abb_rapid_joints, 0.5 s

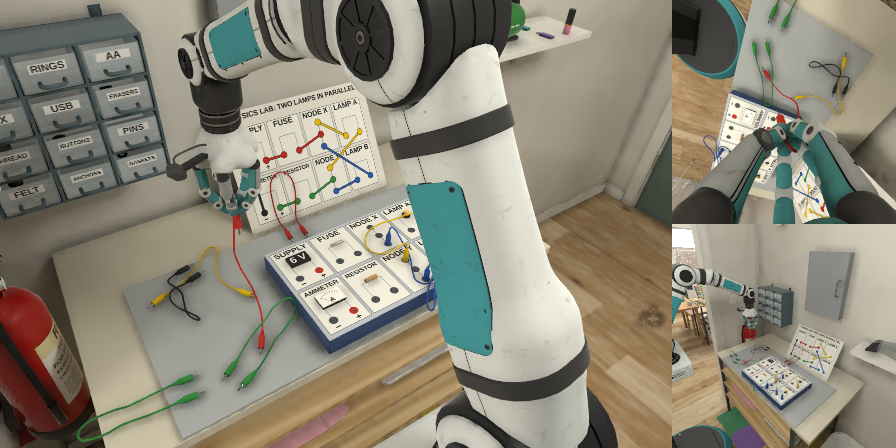R joints -5 24 92 0 64 34, 620 52 308, 0 0 -100, 88 -48 0, 4, tips 0 -6 149, 10 -1 147, 5 10 148, -7 10 148, -11 -2 148. Torso joints 729. Base. Camera -35 255 811, 66 -41 -63, -52 -85 1
MoveAbsJ [-5.2,24.2,91.7,0.0,64.1,34.0], vmax, fine, tool0;
g_MoveTo 3.9;
Set_thumb [0.0,-6.1,148.8];
Set_index [10.5,-0.6,147.0];
Set_middle [5.2,10.4,147.9];
Set_ring [-6.8,10.0,148.5];
Set_little [-11.1,-2.0,147.7];
Set_torso [728.5];
Set_base [0.0,0.0,0.0];

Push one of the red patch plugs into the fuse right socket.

MoveAbsJ [-6.7,23.8,83.6,0.1,72.5,47.0], vmax, fine, tool0;
g_MoveTo 0.0;
Set_thumb [0.0,2.6,143.8];
Set_index [6.1,-2.7,145.2];
Set_middle [3.3,4.7,145.3];
Set_ring [-3.7,5.0,145.5];
Set_little [-5.6,-2.1,145.2];
Set_base [0.2,-0.1,0.0];
